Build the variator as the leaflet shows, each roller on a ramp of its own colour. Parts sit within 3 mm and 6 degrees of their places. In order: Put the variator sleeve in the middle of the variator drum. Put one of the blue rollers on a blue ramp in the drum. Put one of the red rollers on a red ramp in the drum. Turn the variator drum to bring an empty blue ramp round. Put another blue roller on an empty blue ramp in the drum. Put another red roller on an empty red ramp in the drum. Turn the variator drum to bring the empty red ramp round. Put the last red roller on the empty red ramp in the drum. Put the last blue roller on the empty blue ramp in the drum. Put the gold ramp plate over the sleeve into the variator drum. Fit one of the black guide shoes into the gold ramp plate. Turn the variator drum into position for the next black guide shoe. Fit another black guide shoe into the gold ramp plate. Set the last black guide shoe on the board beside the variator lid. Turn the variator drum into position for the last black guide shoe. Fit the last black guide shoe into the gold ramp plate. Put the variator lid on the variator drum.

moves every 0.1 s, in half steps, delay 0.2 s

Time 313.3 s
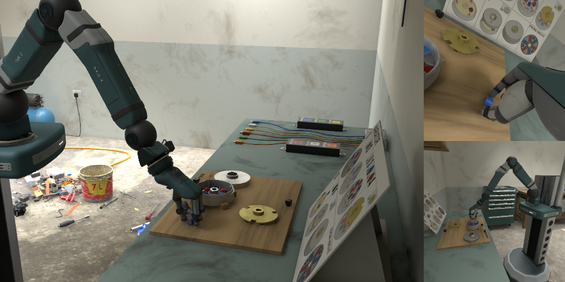C517 R483628508508599511581500441013t515527625i515566626m507544574e405507540

Rt500506500i501493500
hold
Ri501493500
Rt500501499i500496499
Rt500504499i500494498m500500499
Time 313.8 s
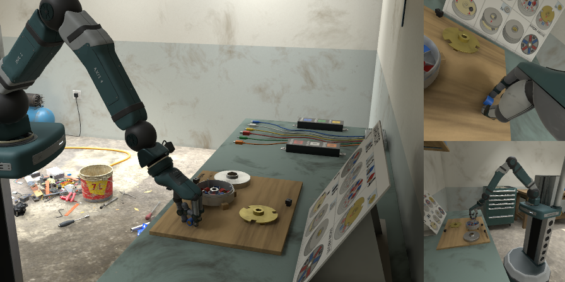C517 R483628508508599511581500441007t515531625i516562626m507544574e405507540

Rt501506498i501493497m500500497
Rt501507498i501494498
Rm500500497
Rm500500497
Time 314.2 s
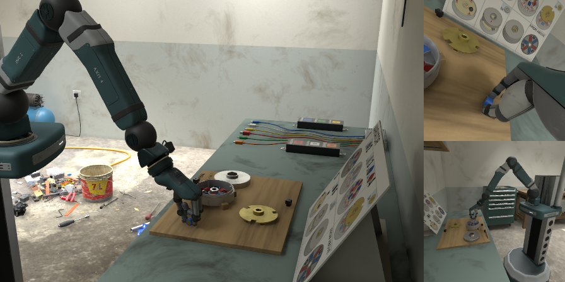C517 R483628508508599511581500441006t515531624i516560625m507544573e405507540

Rm500500497
hold
R500498500m500500497
R500494500503504499500
R498488499508512498500
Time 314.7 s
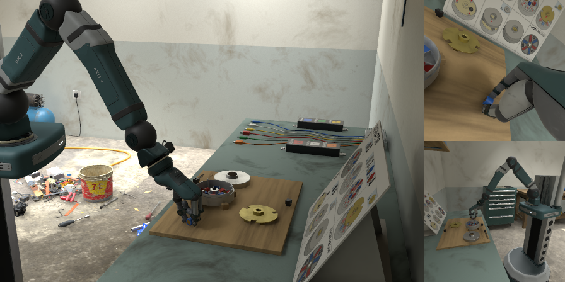C517 R483628508508599511581500441006t515532624i516560625m507544569e405507540

R498488496518526497500
R496492495527538493500
R496496495531546491500
R495498497533550492500
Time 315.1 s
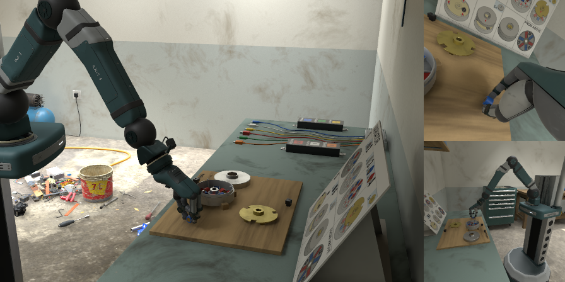C517 R483626508512597519572504431006t515532624i516560625m507544567e404506540

R496500495533550492500
R494500494531550491500
R493502496529546492500
R495506497523538493500
